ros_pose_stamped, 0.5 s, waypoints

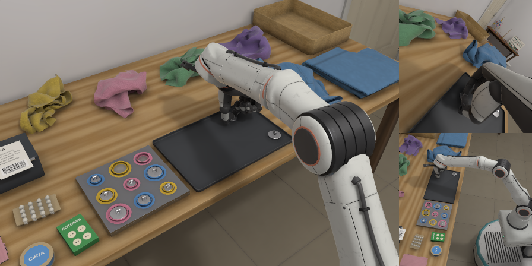R 673 -390 789, 0 1 -100, 2 -100 -1, 0, tips 24 52 154, 27 76 157, 9 62 105, -14 57 94, -30 56 84. Camera 138 383 1529, 50 -57 -65, -74 -67 2
pose: {position: {x: 0.6729, y: -0.3899, z: 0.7889}, orientation: {x: -1.000, y: -0.011, z: 0.002, w: 0.004}}
gripper: {position: 0.0000}
thumb: {thumb_x: 0.0243, thumb_y: 0.0523, thumb_z: 0.1542}
index: {index_x: 0.0265, index_y: 0.0764, index_z: 0.1566}
middle: {middle_x: 0.0092, middle_y: 0.0621, middle_z: 0.1053}
ring: {ring_x: -0.0140, ring_y: 0.0571, ring_z: 0.0938}
little: {little_x: -0.0303, little_y: 0.0556, little_z: 0.0841}

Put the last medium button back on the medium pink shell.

pose: {position: {x: 0.6725, y: -0.3898, z: 0.8063}, orientation: {x: -1.000, y: -0.011, z: 0.002, w: 0.004}}
gripper: {position: 0.0006}
thumb: {thumb_x: 0.0252, thumb_y: 0.0566, thumb_z: 0.1525}
index: {index_x: 0.0265, index_y: 0.0751, index_z: 0.1550}
middle: {middle_x: 0.0094, middle_y: 0.0619, middle_z: 0.0961}
ring: {ring_x: -0.0138, ring_y: 0.0575, ring_z: 0.0856}
little: {little_x: -0.0295, little_y: 0.0573, little_z: 0.0778}
